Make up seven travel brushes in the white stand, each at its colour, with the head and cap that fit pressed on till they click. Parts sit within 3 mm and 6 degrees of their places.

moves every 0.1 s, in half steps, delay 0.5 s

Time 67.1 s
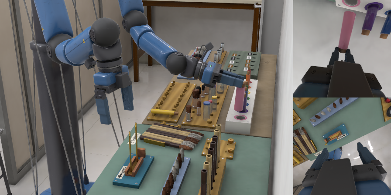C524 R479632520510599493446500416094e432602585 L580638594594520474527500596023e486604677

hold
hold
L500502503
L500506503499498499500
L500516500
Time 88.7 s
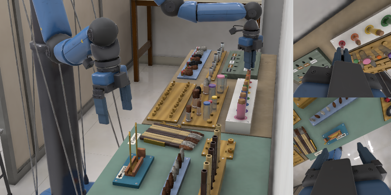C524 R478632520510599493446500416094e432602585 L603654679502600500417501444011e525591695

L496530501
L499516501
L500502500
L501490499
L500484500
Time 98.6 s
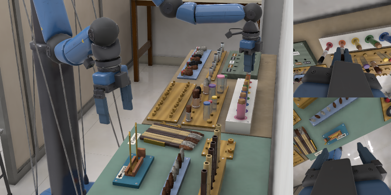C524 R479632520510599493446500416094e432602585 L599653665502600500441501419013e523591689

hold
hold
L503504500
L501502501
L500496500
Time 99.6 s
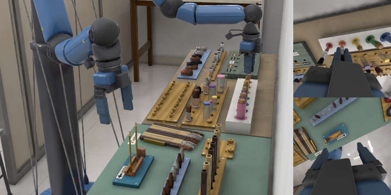C524 R479632520510599493445500416094e432602585 L599654665501600500441500419013e523591689

hold
L500508500
L500514500500500500511
L500510500
hold
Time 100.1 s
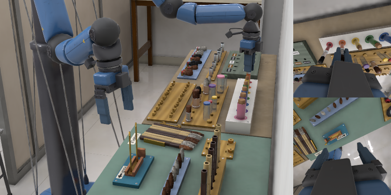C524 R479632520510599493445500416094e432602585 L599653665501600500442500419013e523591689

hold
L500504500
hold
hold
L499498501
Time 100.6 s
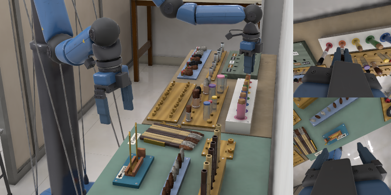C524 R479632520510599493446500416094e432602585 L599654665501600500442500419017e523591689

hold
hold
hold
hold
hold
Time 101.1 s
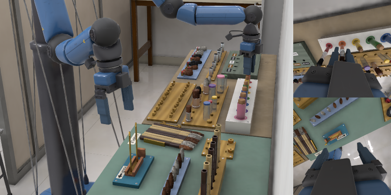C524 R479632520510599493446500416094e432602585 L600655665501600500442500419024e523591689

hold
hold
hold
hold
hold
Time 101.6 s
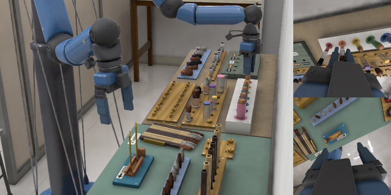C524 R479632520510599493446500416094e432602585 L599655665501600500442500419024e523591689

hold
L488496508
L475492517500500500504
L454492530
L436492539
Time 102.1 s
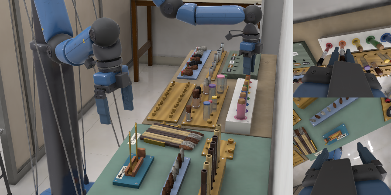C524 R479632520510599493445500416094e432602585 L599655665501600500442500419024e523591689

L421500541
L414510539
L415518534
L419522530
L434522525
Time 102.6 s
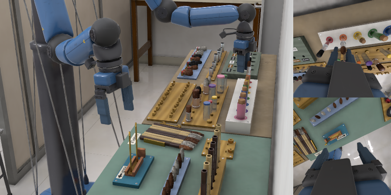C524 R479632520510599493446500416094e432602585 L592654670501600500442500419028e517596692

L448518520
L464518514
L475518509
L488514505
L499510501
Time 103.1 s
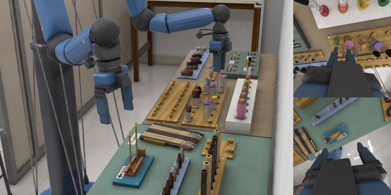C524 R479632520510599493445500416094e432602585 L570657679501600500442500419028e495607700

hold
hold
hold
hold
L499518499
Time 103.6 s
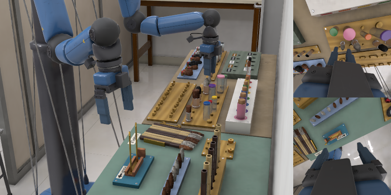C524 R479632520510599493446500416094e432602585 L563661682501600500442500419028e485609703

L499536499
R500500500 L499546501500502500500
L499548501
L500542500
L500530500500500500472
L500518500
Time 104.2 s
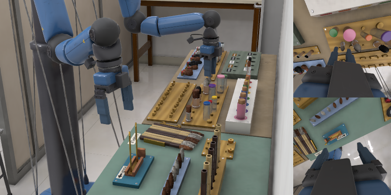C524 R479632520510599493446500416094e432602585 L563663682501600500442500419028e485609703

L500510500
hold
hold
hold
hold
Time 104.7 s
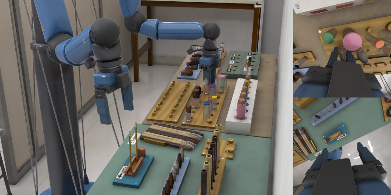C524 R479632520510599493446500416094e432602585 L562675682500600500441500419028e485609702

hold
L500484500
L500466500
L503444497
L506422492
L515410484
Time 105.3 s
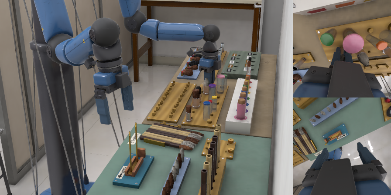C524 R479632520510599493446500416094e432602585 L563676682500600500441500419015e486609702

L527414476
L542430460
L558448445
L567468437
L569482433
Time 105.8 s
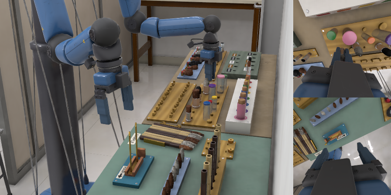C524 R479632520510599493446500416094e432602585 L563664681501600500441500419015e486609702

L569488433
L566492438
L555496448
L545500457
L530508470
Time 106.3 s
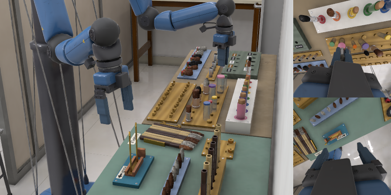C524 R479632520510599493445500416094e432602585 L576648669500600500441500419015e502604695

L519512483
L507512493
L501510499
hold
hold
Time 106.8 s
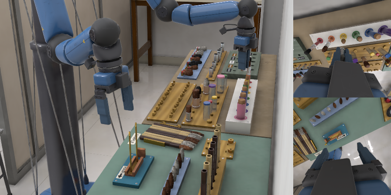C524 R479632520510599493446500416094e432602585 L592646653500600500441500419015e519592685

hold
hold
L500504503
L500508503
L500514500
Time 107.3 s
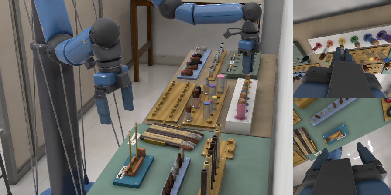C524 R479632520510599493446500416094e432602585 L595649650500600500441500419015e522590683

L500520500
L499526501
L497530503
L494536503
L493542504
L494544503
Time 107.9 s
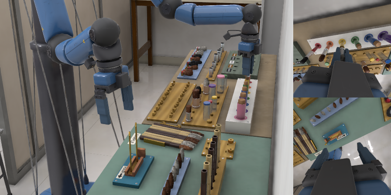C524 R479632520510599493446500416094e432602585 L595652651500600500441500419015e522590683

L496544504
hold
hold
L493544504
hold
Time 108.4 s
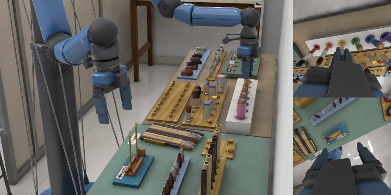C524 R478632520510599493446500416094e432602585 L595654651502600500441501419015e522590683

L493542504
L496530504
L499516501
L500500500
L500488500
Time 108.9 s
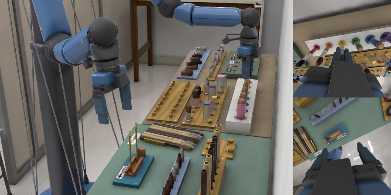C524 R478632520510599493446500416094e432602585 L595654651502600500441501419015e522590683

L500482500
L499484501
hold
hold
L500500500
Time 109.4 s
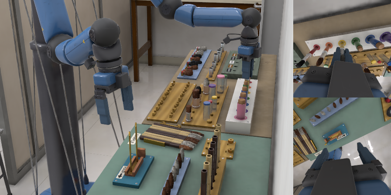C524 R480632520510599493445500416094e432603585 L595654651501600500441500419015e522590683

hold
L500502500
L500506500
L499512501500500500511
L499510501
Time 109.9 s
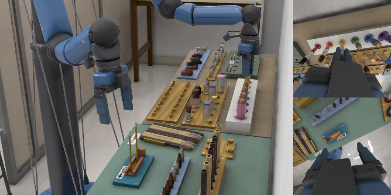C524 R479632520510599493445500416094e432602585 L595652651501600500441500419015e522590683

hold
L500502500
hold
hold
hold
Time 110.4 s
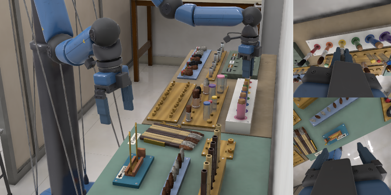C524 R479632520510599493446500416094e432602585 L595654651500600500441500419015e522590683

hold
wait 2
L487496509
L469492517500500500504
L445490514500498500500
L425490503
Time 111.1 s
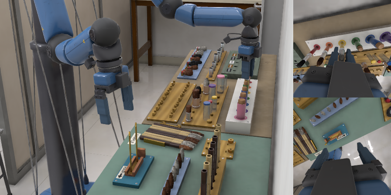C524 R479632520510599493446500416094e432602585 L595654651500600500441500419026e522590683

L416496476500496500500
L418504447500492500500
L423508429499492501500
L426510424500494503500
L428510425501494501500
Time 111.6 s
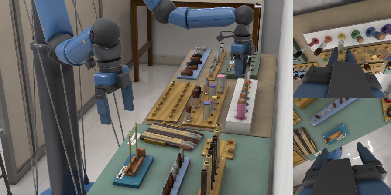C524 R480632520510599493446500416094e432602585 L587652653500600500442500419030e516595686

L428510425500492500500
L429508427499492501500
L429508427499492501500
L429510427500492500500
L432510430500494500500
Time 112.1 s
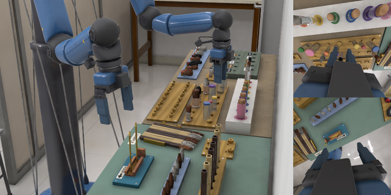C524 R479632520510599493445500416094e432602585 L565654637500600500447500415030e501602685

L442510439499496501500
L453510451499496501500
L465510464499496501500
L477512478
L489512488
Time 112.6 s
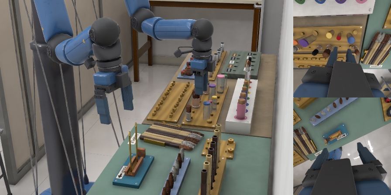C524 R479632520510599493445500416094e432602585 L545656617500600501454501411030e494602678

L497510497
hold
hold
hold
hold
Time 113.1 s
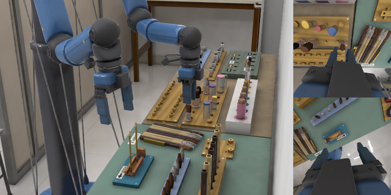C524 R479632520510599493446500416094e432602585 L535660606500600500456500410030e492601673

L500512500
L500528500
L500540500
L500546500499498499500
L500542500
L499536501
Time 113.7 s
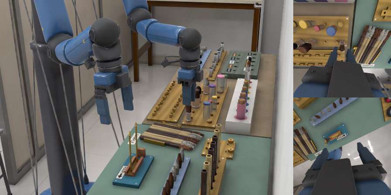C524 R479632520510599493446500416094e432602585 L535661606500600500456500410030e492601673

L500526500
L500520500500500500470
L500512500
L500506500
hold
